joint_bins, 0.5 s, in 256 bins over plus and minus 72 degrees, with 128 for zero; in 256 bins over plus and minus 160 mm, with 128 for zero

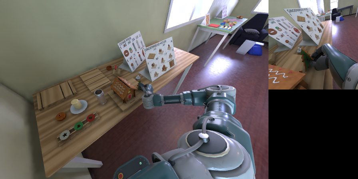R joints 44 68 -81 119 -8 -78 168, 535 -313 57, 77 14 -62, 24 -97 8, 1, tips 15 39 124, 20 55 125, 3 54 124, -10 40 66, -21 39 59. Torso joints 740. Base. Head -26 49. Camera 123 -40 598, 59 -29 -75, -44 -90 0

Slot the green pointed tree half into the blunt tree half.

128 127 128 127 129 128 127 0 127 121 131 128 131 130 128 131 129 128 128 128 128 128 128 128 128 128 128 128 128
